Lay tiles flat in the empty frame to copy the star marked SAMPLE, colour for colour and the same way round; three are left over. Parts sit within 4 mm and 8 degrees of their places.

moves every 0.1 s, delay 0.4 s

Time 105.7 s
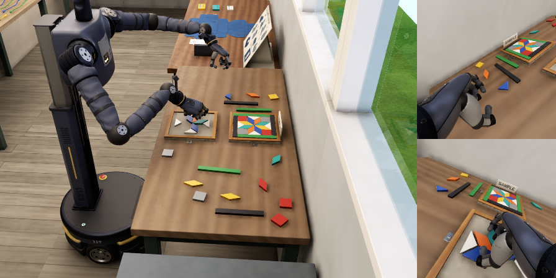C536 R486766663508594533599496488023t517520607i516573608m506544570r490541561l478540556e411738583 L515748749493594467405504532019t517477606i517430608m506456574r490460566l478461559e422705803

R499498436500521500500r500500502e478486474
R500499436500521500500
R500501435500521500500
R500503435500520501500
R500504436500520500500e484483482
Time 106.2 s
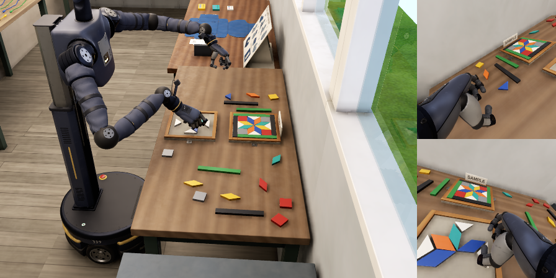C536 R486763633518594529590495458022t516521607i517573608m506544574r490540565l479539559e400732569 L515748749493594467405504532019t517477606i517430608m506456574r490460566l478461559e422705803

R500505436500521500500
R500506436500521500500
R500508436500521500500
R500509435500521500500
R500510440500519500500e496491494
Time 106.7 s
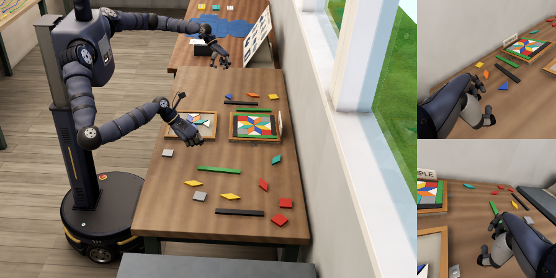C536 R487763598528594521568496427022t516521606i517573608m506544574r490540566l479539560e389724559 L515748749493594467405504532019t517477606i517430608m506456574r490460566l478461559e422705803

R500509448499517500500
R500508460499513500500
R500506473500509500500
R500504484500506500500
R500503492
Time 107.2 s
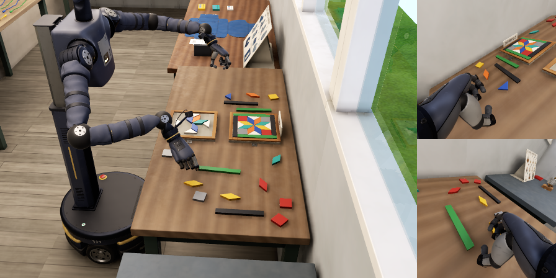C536 R487767564533594510537497407022t516521606i517573608m506544574r490540566l479539560e385721555 L515748749493594467405504532019t517477606i517430608m506456574r490460566l478461559e422705803

R500502497
hold
R500501499
hold
hold
